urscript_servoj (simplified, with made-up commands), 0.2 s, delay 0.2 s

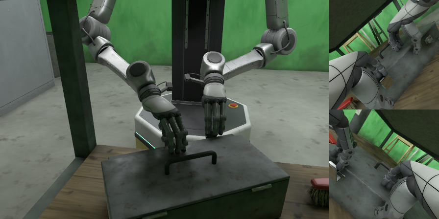R joints 21 25 -64 81 -26 -20 65, 568 0 125, 30 23 -92, 72 58 38, 53, tips 13 16 134, 24 85 135, 7 86 135, -11 86 131. L joints -4 17 -55 94 -54 -59 86, 455 91 123, 36 4 -93, -92 -12 -36, 57, tips 13 -16 134, 25 -85 135, 6 -93 136, -11 -86 131. Torso joints 487. Camera 1163 96 506, -89 -18 -41, -19 98 -1
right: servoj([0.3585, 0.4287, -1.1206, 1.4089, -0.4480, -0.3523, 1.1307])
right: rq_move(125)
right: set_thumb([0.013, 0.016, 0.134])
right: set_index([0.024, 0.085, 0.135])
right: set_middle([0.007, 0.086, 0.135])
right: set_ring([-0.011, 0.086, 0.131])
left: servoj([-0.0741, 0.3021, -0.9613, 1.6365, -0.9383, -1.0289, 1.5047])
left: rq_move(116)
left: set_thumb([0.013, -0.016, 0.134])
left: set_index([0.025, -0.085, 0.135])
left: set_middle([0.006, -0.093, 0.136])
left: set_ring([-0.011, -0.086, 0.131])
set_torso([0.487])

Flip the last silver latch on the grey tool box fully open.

right: servoj([0.3859, 0.4295, -1.1600, 1.3838, -0.3978, -0.3633, 1.1322])
right: rq_move(126)
right: set_thumb([0.012, 0.016, 0.134])
right: set_index([0.025, 0.085, 0.135])
right: set_middle([0.007, 0.085, 0.139])
left: servoj([-0.0950, 0.2810, -0.9885, 1.5675, -0.9824, -1.0174, 1.5689])
left: rq_move(139)
left: set_thumb([0.012, -0.016, 0.134])
left: set_index([0.025, -0.079, 0.135])
left: set_middle([0.006, -0.082, 0.135])
set_torso([0.486])
